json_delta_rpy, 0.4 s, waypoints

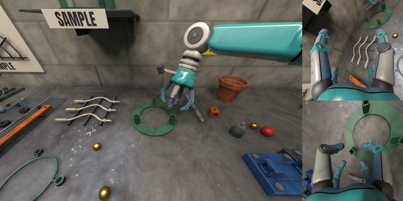R 452 -63 95, -29 26 -92, 81 -44 -38, 55, tips 0 -35 123, 34 0 123, 0 34 123, -34 0 123. L 349 378 225, 70 -61 -36, -65 -76 1, 126, tips 0 73 123, 73 0 123, 0 -73 123, -73 0 123. Base. Head 3 37. Camera 163 4 330, 80 4 -60, 5 -100 0

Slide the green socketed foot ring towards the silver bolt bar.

{"right": {"position": {"x": 4.7, "y": -11.7, "z": -21.6}, "rotation": {"roll": -4.6, "pitch": 1.9, "yaw": 1.9}, "grip": 0.07, "thumb": {"thumb_x": 0.0, "thumb_y": 25.1, "thumb_z": -10.0}, "index": {"index_x": -33.8, "index_y": 0.0, "index_z": -15.0}, "middle": {"middle_x": 0.0, "middle_y": -33.8, "middle_z": -15.0}, "ring": {"ring_x": 33.8, "ring_y": 0.0, "ring_z": -15.0}}, "left": {"position": {"x": -0.1, "y": -0.1, "z": 0.1}}, "base": {"forward": -0.1, "left": 0.0, "turn_left": 0.0}}
